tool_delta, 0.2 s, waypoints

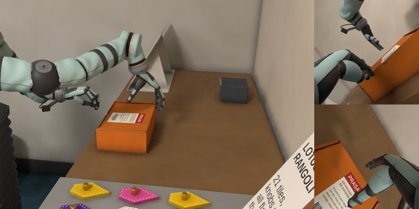R -34 430 1058, -27 96 -3, 96 28 11, 81, tips 12 -10 103, 18 83 106, 3 90 105. L -203 474 1124, 72 69 -1, -69 72 0, 0, tips 12 -46 100, 18 -36 102, 4 -37 100. Base. Camera 556, 1 38 92, 100 -2 0

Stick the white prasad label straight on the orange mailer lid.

R462477477491499497500t500501500i500505498m500500500 L454479484503493495506t501517505i500486503m499487505 B500500500
